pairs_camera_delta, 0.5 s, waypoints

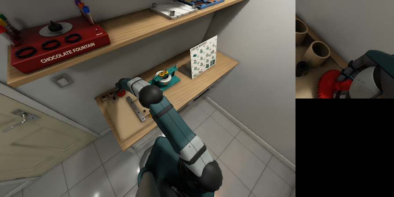R -250 -66 913, 0 53 85, -61 -68 42, 16, tips 15 32 124, 23 63 125, 7 63 124. Base. Head 26 58. Camera 782, 0 -53 -85

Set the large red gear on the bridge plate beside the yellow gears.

position x=+31 y=-49 z=-33 rotation rx=-0.2 ry=+1.6 rz=+2.7 grip=-15 thumb thumb_x=+3 thumb_y=+22 thumb_z=-8 index index_x=-2 index_y=-11 index_z=-4 middle middle_x=+0 middle_y=-7 middle_z=-3 | base forward=+0 left=+0 turn_left=+0.0 | head pan=-0.1 tilt=+0.0
